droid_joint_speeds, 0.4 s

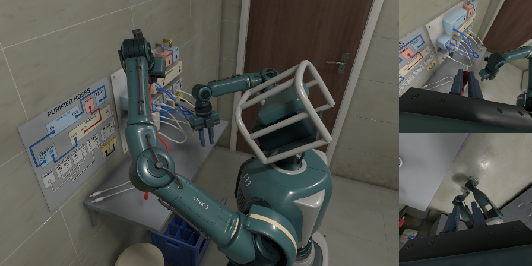R joints 132 58 -119 114 126 -91 90, 357 -240 1058, -19 13 -97, -65 -76 3, 28. L joints 126 10 -72 56 119 -80 -9, 488 -69 1382, 26 -70 -66, -94 -35 0, 13. Torso joints 371. Base. Camera 11 684 1763, 32 -77 -56, -92 -39 1

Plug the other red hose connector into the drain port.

[-0.11, -0.14, -0.08, -0.17, 0.26, 0.34, 0.47, 0.75, 0.00, 0.00, 0.00, 0.01, 0.00, 0.00, 0.00, 1.00, 0.001, 0.000, 0.000, 0.000]
